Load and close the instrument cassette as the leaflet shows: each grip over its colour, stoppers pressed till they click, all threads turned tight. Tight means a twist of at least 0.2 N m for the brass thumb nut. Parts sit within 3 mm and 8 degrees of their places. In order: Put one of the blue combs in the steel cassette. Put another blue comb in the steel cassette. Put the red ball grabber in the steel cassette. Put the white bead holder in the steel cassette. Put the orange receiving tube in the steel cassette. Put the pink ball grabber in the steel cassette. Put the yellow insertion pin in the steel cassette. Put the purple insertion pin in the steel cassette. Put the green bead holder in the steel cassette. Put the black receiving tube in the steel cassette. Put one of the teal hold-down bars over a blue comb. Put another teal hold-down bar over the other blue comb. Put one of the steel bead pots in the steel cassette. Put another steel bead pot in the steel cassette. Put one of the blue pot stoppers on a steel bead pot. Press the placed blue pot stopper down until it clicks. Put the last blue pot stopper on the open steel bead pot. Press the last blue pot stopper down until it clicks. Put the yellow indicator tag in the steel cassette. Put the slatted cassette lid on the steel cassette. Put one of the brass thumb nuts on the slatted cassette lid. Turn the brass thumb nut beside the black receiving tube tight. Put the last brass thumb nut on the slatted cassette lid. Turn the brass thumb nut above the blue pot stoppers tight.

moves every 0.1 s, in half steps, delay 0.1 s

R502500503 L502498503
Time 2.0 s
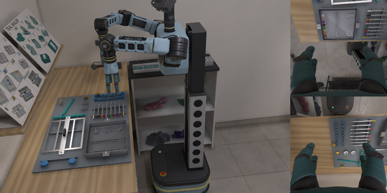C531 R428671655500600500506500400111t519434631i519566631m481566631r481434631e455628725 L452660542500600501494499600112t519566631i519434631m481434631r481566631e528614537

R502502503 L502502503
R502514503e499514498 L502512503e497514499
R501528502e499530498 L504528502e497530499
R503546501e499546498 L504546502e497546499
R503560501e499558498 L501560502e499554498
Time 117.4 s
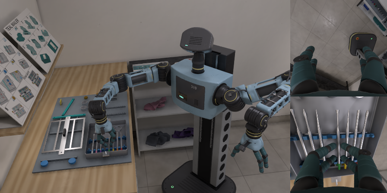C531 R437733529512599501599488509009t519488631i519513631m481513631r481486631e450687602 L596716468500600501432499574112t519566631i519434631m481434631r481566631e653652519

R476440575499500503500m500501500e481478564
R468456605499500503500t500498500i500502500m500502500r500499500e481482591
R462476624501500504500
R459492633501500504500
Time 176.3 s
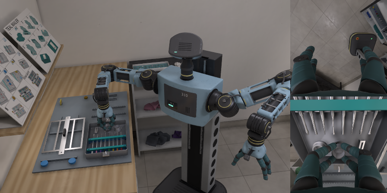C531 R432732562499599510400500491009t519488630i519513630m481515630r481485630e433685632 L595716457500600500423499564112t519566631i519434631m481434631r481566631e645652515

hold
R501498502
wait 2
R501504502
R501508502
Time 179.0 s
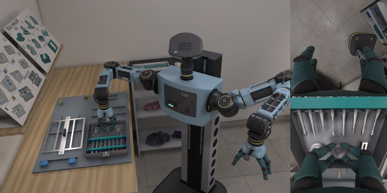C531 R432735562500600500400500491016t519484631i519516631m481518631r481482631e436683638 L595716457500600500423500564112t519566631i519434631m481434631r481566631e645652515

Rt500498500r500497500
Rt500497500m500499500r500499500
R501498502i500502500m500500501
R501486502
R500472500m500501500
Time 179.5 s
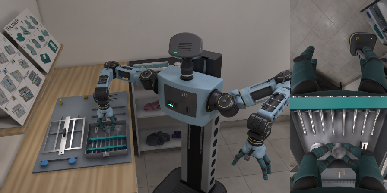C531 R432735562500600500400500491022t519481631i519519631m481519631r481480631e436683638 L595716457500600500423500564112t519566631i519434631m481434631r481566631e645652515

R493446490t500499500m500501500
R483428475
R467430445
R450444418t500498500i500503500m500502500r500498500e450516403
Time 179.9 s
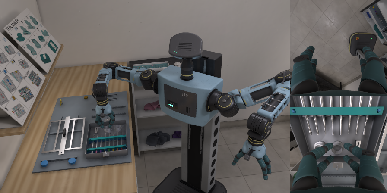C531 R430727560500600500400500491024t519480631i519520631m481520631r481480631e435683636 L595716457500600500423500564112t519566631i519434631m481434631r481566631e645652515

R437470395
R430490385m500502500
R428506382
R429514381
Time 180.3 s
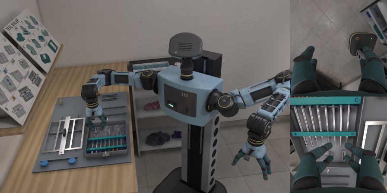C531 R419722542501600501400501491028t519478631i519523631m481522631r481478631e426687615 L595716457500600500423500564112t519566631i519434631m481434631r481566631e645652515

R428518382
R428520382498500504500
R428522382e506496372
R429524384e516490369
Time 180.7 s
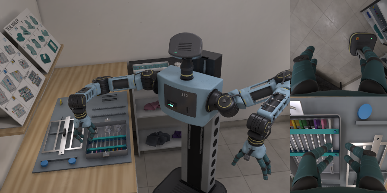C531 R407725523502600501400502491029t519478631i519523631m481523631r481478631e425689594 L595716457500600500423500564112t519566631i519434631m481434631r481566631e645652515

R431526387e528486369
R435530396
R450534421
R466532448
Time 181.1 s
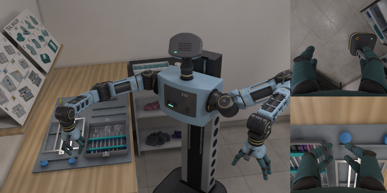C531 R397729506502600501400502491029t519478631i519523631m481523631r481478631e430686573 L595716457500600500423500564112t519566631i519434631m481434631r481566631e645652515

R482522474
hold
hold
R498502501
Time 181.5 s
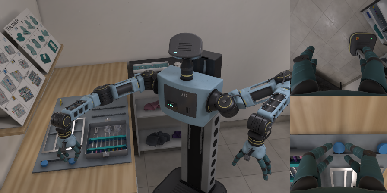C531 R395732502500600500400500491029t519478631i519523631m481523631r481478631e433686568 L595716457500600500423499564112t519566631i519434631m481434631r481566631e645652515

hold
hold
hold
R502510503
R502522503
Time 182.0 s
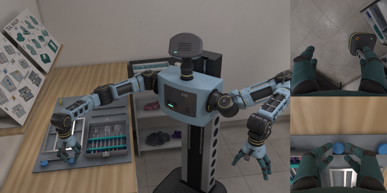C531 R395732502500600500400500491029t519478631i519523631m481523631r481478631e432687568 L595716457500600500423499564112t519566631i519434631m481434631r481566631e645652515

R502530503
R499530503
R499522503
Rt500504500i500496500m500496500r500504500
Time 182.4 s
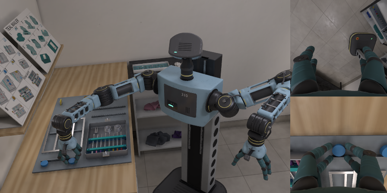C531 R395735502499600500400499491029t519478631i519523631m481522630r481478631e432688568 L595716457500600500423499564112t519566631i519434631m481434631r481566631e645652515

Rm500497501
Rt500504500i500496500m500497501r500504500
Rt500504500i500496500r500504500
Rt500504500i500496500r500499500
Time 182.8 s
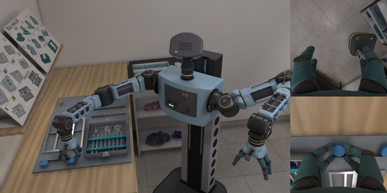C531 R395736502498600501400498491022t519481631i519519631m481522630r481480631e433688568 L595716457500600500423499564112t519566631i519434631m481434631r481566631e645652515

Rt500504500i500496500
Rt500504500i500496500m500502501r500499500
Rt500504500i500496500
Rt500504500i500496500
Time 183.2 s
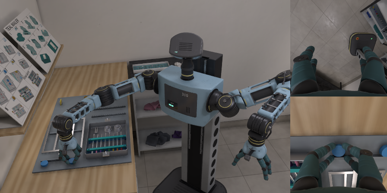C531 R395736502498600501400498491012t519486631i519515631m481522630r481480631e433688568 L595716457500600500423499564112t519566631i519434631m481434631r481566631e645652515

Rt500504500i500501500m500503501
Rt500504500i500501500m500503502
Rt500505500
Rt500505500m500503502
